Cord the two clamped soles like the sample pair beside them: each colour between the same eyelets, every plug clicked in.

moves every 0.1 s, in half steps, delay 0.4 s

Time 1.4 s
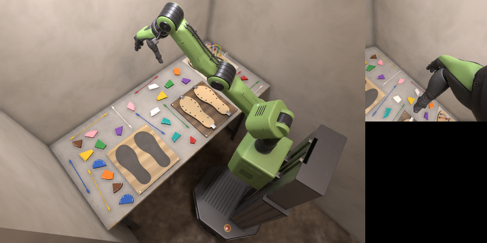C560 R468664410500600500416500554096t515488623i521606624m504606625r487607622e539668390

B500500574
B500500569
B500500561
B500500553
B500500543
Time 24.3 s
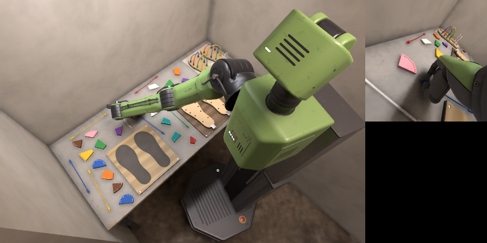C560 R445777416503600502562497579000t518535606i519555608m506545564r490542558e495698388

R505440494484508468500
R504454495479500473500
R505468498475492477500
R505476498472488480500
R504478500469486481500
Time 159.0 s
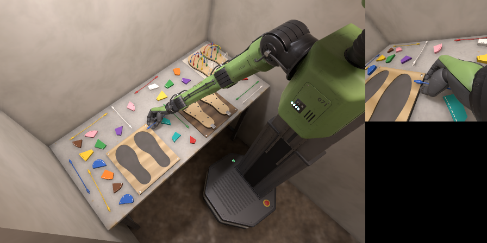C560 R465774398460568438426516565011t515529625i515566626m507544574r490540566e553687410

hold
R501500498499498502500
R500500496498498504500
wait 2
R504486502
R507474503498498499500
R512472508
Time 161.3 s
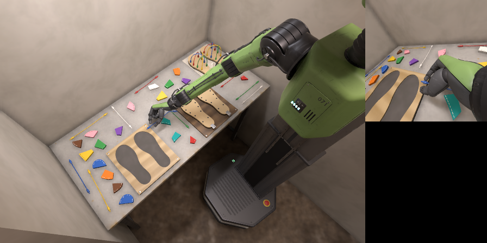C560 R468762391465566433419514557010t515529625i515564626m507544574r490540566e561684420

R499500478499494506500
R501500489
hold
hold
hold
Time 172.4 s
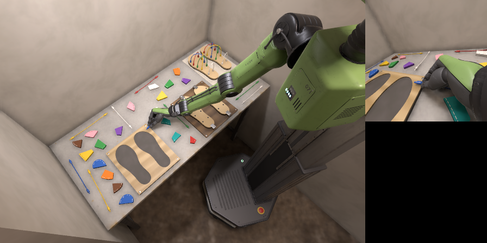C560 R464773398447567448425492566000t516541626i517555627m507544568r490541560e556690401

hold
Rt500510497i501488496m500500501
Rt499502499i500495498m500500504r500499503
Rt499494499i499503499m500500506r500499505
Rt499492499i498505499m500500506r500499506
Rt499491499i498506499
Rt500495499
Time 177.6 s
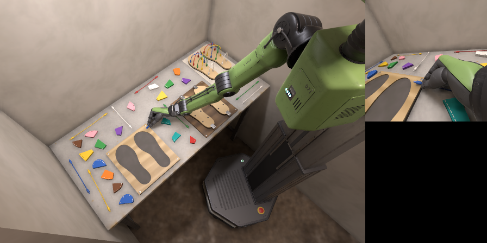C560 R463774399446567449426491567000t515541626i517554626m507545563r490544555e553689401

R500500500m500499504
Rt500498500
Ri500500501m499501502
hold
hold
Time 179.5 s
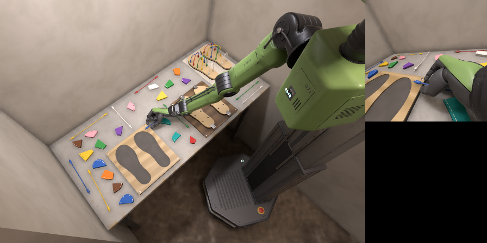C560 R464773398447567448426492566009t515529625i515564625m506544574r490540566e555690401

R510488502
R505494498
R501496498500500500500
hold
hold
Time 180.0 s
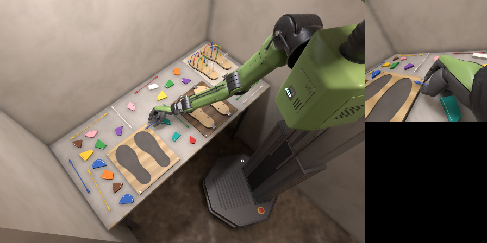C560 R468769399447567448425492565009t515529625i515564626m506544574r490540566e567693406

hold
hold
R496508505499502497500t500502500i500498500
R490516508499504497500
R485520509498504499500
R487520505498504499500i500500499
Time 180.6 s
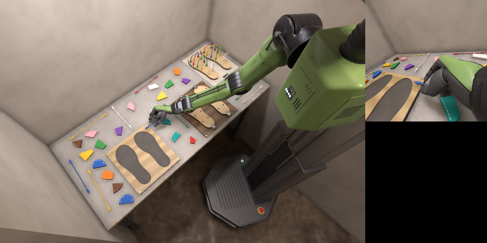C560 R468769399448567447425492565009t515529625i515564626m506544574r490540566e567693406

R489516499
R493510497
hold
R498502499
hold
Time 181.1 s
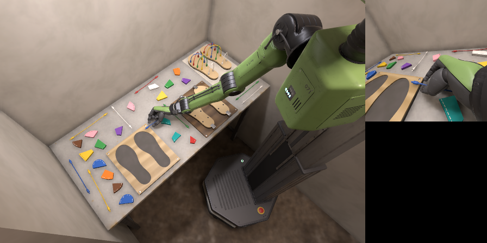C560 R465773400447567448427494568007t515531625i516562625m506544574r490540566e557691403

Rt500506500i500497501
hold
Rt500506500i500495500
Rt500506500i501493500
Rt500505500i501493500
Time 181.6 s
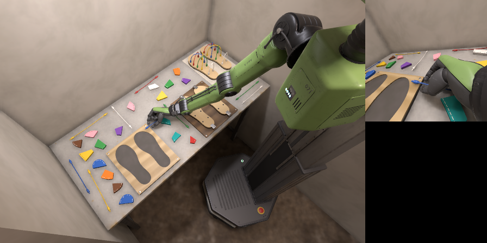C560 R464774400447567449427494568006t515532625i516562625m506544574r490540566e555690401

Rt500506500i501494500
Rt500508499i501492498
Ri501492498
Rt500506498i501494498
Rt501509497i502489497m500500498r500500498
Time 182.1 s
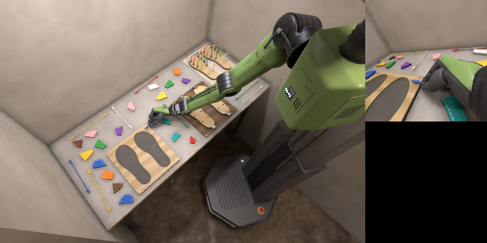C560 R464774400447567449427494568000t515539626i516555627m506544574r490540566e555690401

Rm501500497r500500497
hold
Rm500500497r500500497
Rm500500497r500500497
Rm500500497
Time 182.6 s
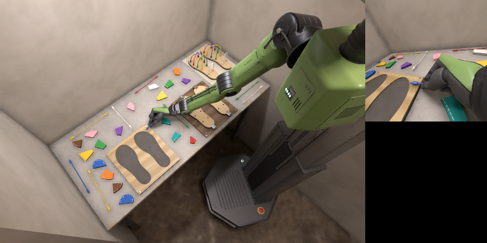C560 R464774400447567449427494568000t515540626i517554626m506544572r490540564e555690401

R503500503m500500497r500501498
R505500504
R507500508r500501499
R507498508r500501499
R507498508500500500500
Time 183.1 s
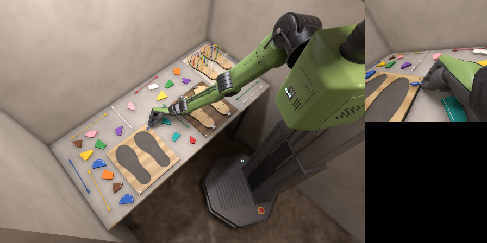C560 R464774400447567449427494568000t515540626i517554626m506544568r490541560e555690402

R506498505
Rt500505498i500495498m500500501r500499501
Rt500498498i499502499m500500505r500499505
R498500499t500492499i499508499m500500506r500498507
Rt500491499i499508499m500500506
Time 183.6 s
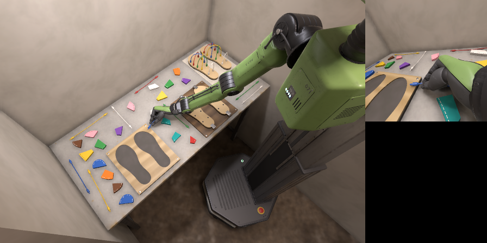C560 R466774402447567449427494568000t516540626i517554626m506544567r490542559e558691403

Rt500492500i499508499m500500502
Rt500497500i500503500m500500502
hold
hold
hold
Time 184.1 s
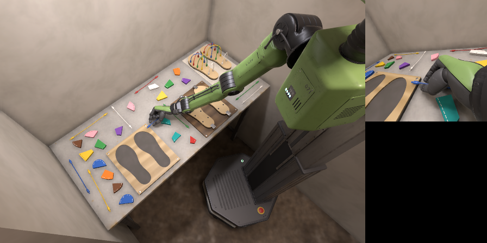C560 R466774402447567449427494568006t515532624i515561625m506544574r490540566e558691403

R497484505503498503500t500499500i499501500
R497466512505494509500
R496444518509490515500
R498428519509488518500
R500416515509488519500
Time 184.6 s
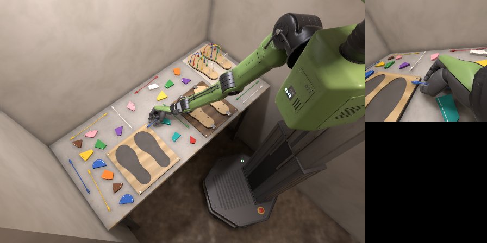C560 R466773402446567449427493568007t515531624i516563625m506544575r490540566e559691404

R501412512508488517500
R502422510505490513500
R502436510502494510500
R500456509500496504500
R497472505501498503500
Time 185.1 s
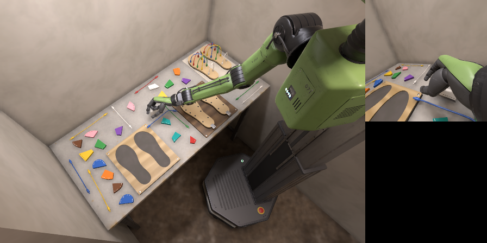C560 R465754407442563448422477559009t515530624i515563625m506544575r490540566e574692416

hold
R498496499
hold
hold
hold
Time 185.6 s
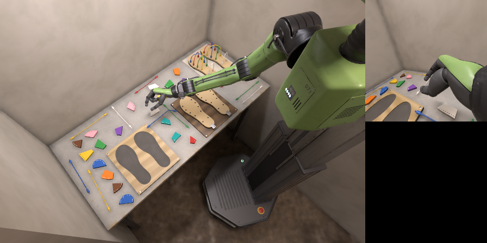C560 R465743409441561447421473556009t515530624i515563625m506544575r490540566e578690422

hold
R500500500
R501500503
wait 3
R501504498
R501516498e500518500
R498532499e500534500
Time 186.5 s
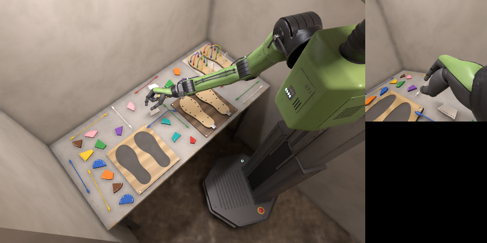C560 R466743409441561447422473556009t515530624i515563625m506544575r490540566e578689422

R498546499e497544497
R498552499e496544494
R500548500e497544497
R500542500e500542500
R500540500e502542501
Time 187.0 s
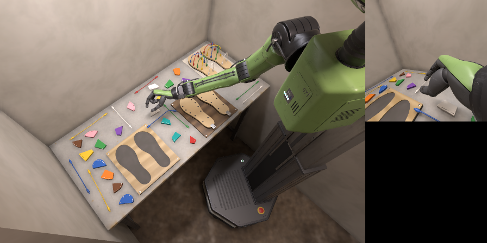C560 R466749409441561447422473556009t515530624i515563625m506544575r490540566e578695422

R500534500e504542506
R500518500e506528507
R500504500
hold
hold
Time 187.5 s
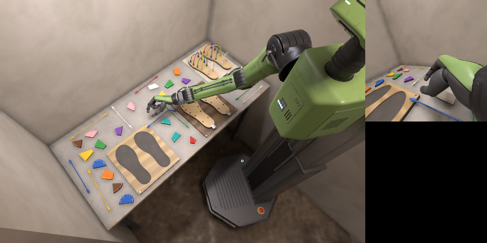C560 R466761409441561447422473556009t515530624i515563625m506544575r490540566e578707422

hold
R504510491498502495500
R507518481498504490500
R509524476498506486500
R510524474496506485500
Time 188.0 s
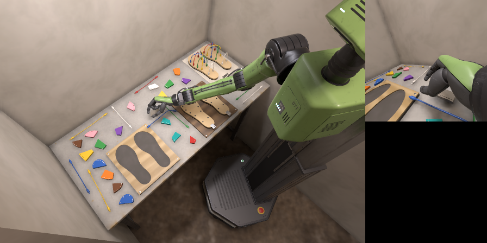C560 R466761409441561447422473556009t515530624i515563625m506544575r490540566e578708422

R510520478497506488500
R508514484497504492500
R504508491498502495500
R503504495
hold
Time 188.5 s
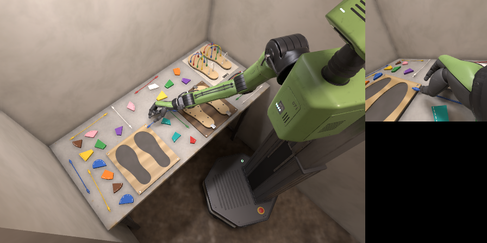C560 R468767403446566448422483560009t515530624i515563625m506544575r490540566e579710418

hold
hold
R494508499t500503499i500498499m500500499
R488516497501502498500t500507498i501493498m500500497r500501498
R484520492t500502500i500499500m500500499r500501500
R485520491t500504499i500496499m500500499r500500499
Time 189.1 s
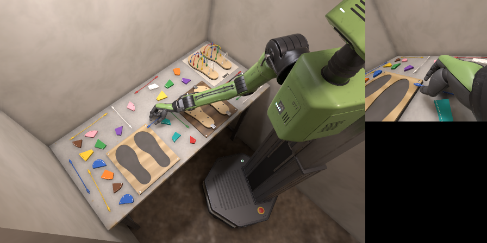C560 R468768402447567448422485561009t515530624i515563625m506544575r490540566e580711417

R488514492t501506499i501495499m500500497r500500497
R494510495t501507498i501493498r500500497
R495506496t500497501i500503501m500500502r500500501
Rt499492502i499507502m500500502r500500503
Ri499508502m500500502
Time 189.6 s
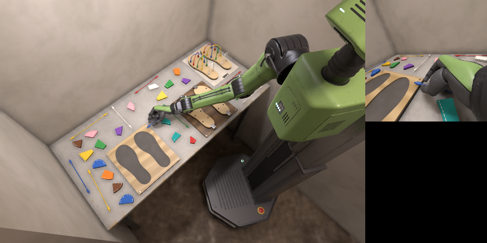C560 R465773401447567449423486562002t515535623i516559624m506544573r490541565e575711413

Rt500501501i500500501m500500502
Rt500505500
Ri500496500
Rt500505500i500495500
Rt500504500
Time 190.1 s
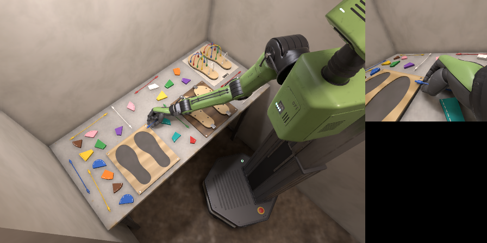C560 R464774400447567449423486562006t515532624i516562625m507544573r490541566e574712412

Ri501495500
Rt500504500i501495500
Rt500505500i501494500
Rt500506500i501494499
Rt500508499i501493498
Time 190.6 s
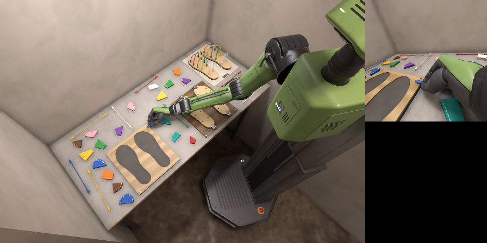C560 R465774400447567449423486562000t515539624i516556626m507544575r490541566e574712412

Rt500506498i501495498
Rt500510497i501490497m500500498r500500499
Rt501513495i502487496m500500497r500500497
Rt500511496i501491497
Rt500509497i501492498m500500497r500500497
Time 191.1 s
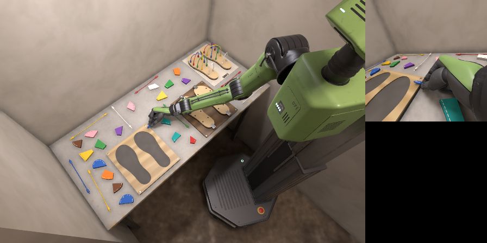C560 R465774400447567449423486562000t515539626i517554626m507544575r490541566e574712412

Rm500500497r500500497
Rm500500497
Rm500500497r500501498
hold
Rm500500499
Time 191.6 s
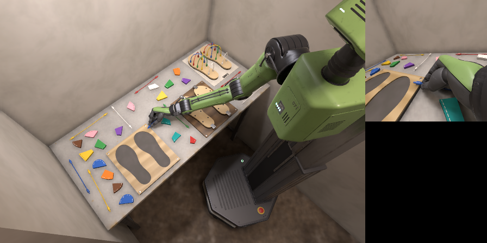C560 R465774400447567449423486562000t515538626i516553626m507544571r490541562e574712412

hold
hold
Rt500506498i500497499m500500502r500499502
Rt500500499i500503500m500500505r500499504
Rt500496499i499508500m500500506r500499505
Rt500496499i499510500r500499504
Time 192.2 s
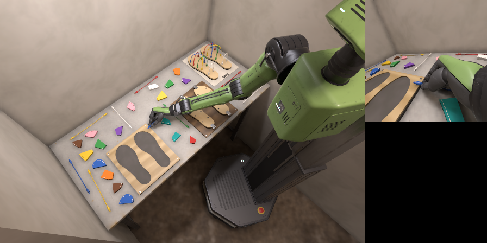C560 R465774400447567449423486562000t515538626i517552626m507544568r490542560e574712412

Rt500496499i499510498
Rt500498499i499505499
Rt500499500i500501500r500500501
hold
hold
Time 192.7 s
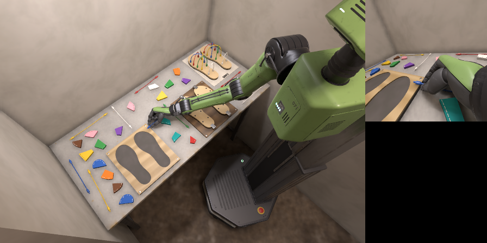C560 R465774400447567449423486562003t515533625i516560625m507544574r490540565e574712412

hold
hold
hold
R497500497
R497498492t500505500i500497500
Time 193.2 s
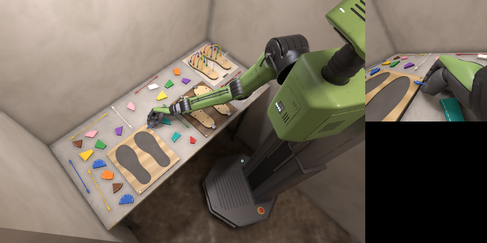C560 R465774400447567449423486562005t515532625i516561625m507544574r490540566e574712412

Rt500506500i500496500
Rt500506500i500496500
R500500500t500506500i500495500
Rt500505500i501495500
Rt500506500i501495500
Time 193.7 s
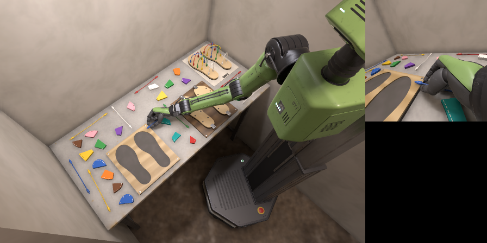C560 R464773399447567449423486562001t515536625i516559625m507544574r490540566e573712411

Rt500507499i500499499
Rt500505499i500497499
Rt500508497i501491497m500500499r500500499
Ri501491498m500500497r500500497
hold
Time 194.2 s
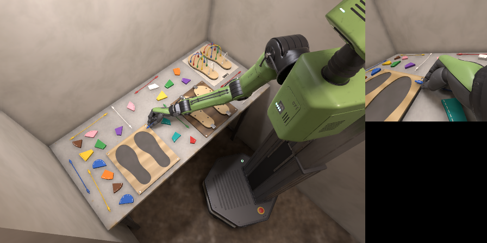C560 R464773399447567449423486562000t515540626i516556626m507544574r490540566e573712411

Rm500500497r500500497
Ri501493498m500500497r500500497
Rr500501498
Rr500501498
Rm500500499
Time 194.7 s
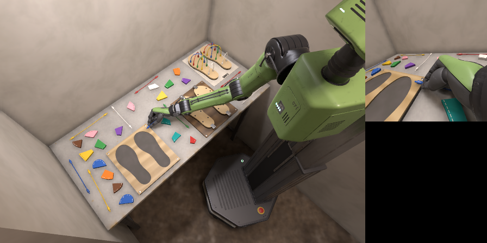C560 R464773399447567449423486562000t515539625i516555626m507544571r490540563e573712411

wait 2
R500492500
R499480502
R501458507
R504438511
R510416516499502502500
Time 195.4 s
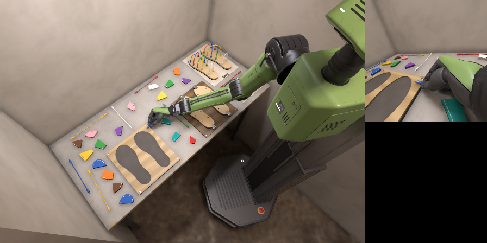C560 R464773399447567449423486562000t515539625i516555626m507544568r490541560e574712411

R517402521i501493498
R522400532t500510497i501492497m500500499r500501499
R526408539502500501500t501511497i502491497m500500498r500501498
R528430539510492502500
R530458536518484504500
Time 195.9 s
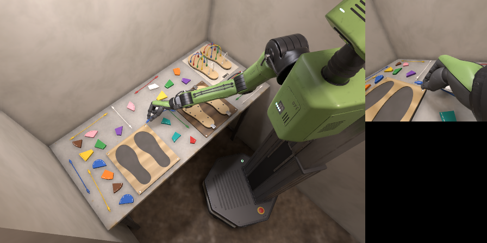C560 R466755403446567449423486562000t515539625i516555626m507544568r490541560e581708423

R526480534523478506500
R522492532525474507500
R521500532528474506500t500508498i501493498
R519500531528474506500m500500501r500500501
R518500528528474506500t500508497
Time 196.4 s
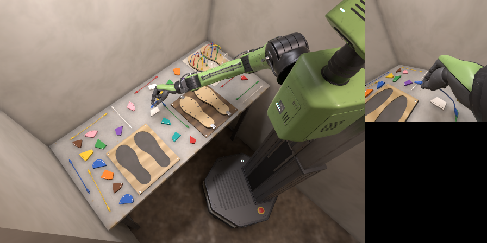C560 R473739413449572452418477552000t516540626i517555626m507544566r490542558e587695443

R518500528526474505500
R518500528526474505500
R517500530529474504500
R517500530529474504500i500493498m500500501
R518500528526474505500r500499501
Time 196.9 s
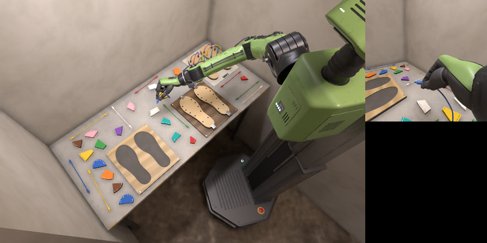C560 R479739421455580460411462524000t516539626i517555626m507544567r490542559e588685453

R516502527526474505500
R515502529528474506500
R517502530528474506500
R517502530526474505500
R516502532527474504500
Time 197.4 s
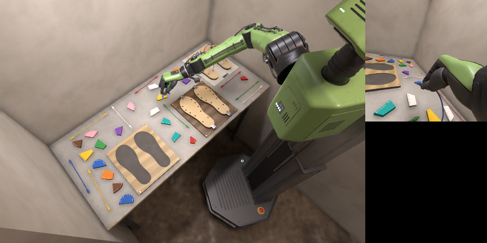C560 R483740429459587471411455491000t515538626i516554626m507544568r490541560e586675460

R516502532529474504500
R516502532528474506500
R516502532528476506500
R518502533528476506500
R518502533528474506500
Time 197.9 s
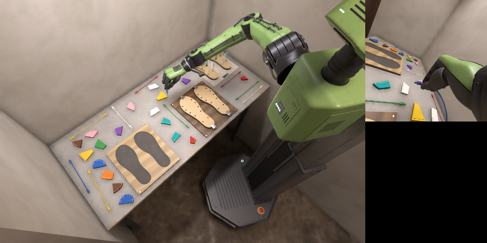C560 R488741438460590484419458459000t515538626i516554626m507544568r490541560e584666465

R517504534528474506500
R517504534528474506500
R517504534526476505500
R517504534528476506500
R519506535528474506500
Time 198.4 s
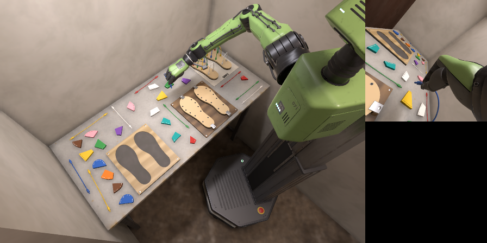C560 R492742448457590498435467432000t515538626i516554626m507544568r490541560e581658467

R519504535528474506500
R519506535528474506500
R519506535528476506500
R521506536528476506500
R521506536526474505500
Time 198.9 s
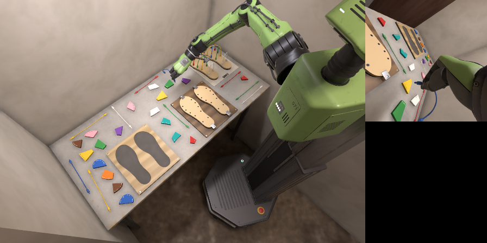C560 R496743458450586509455484412000t515538626i516554626m507544568r490541560e579653468

R521506536527474504500
R522508534527476504500
R518506528524478505500
R516504523518482504500
R510502516513488501500
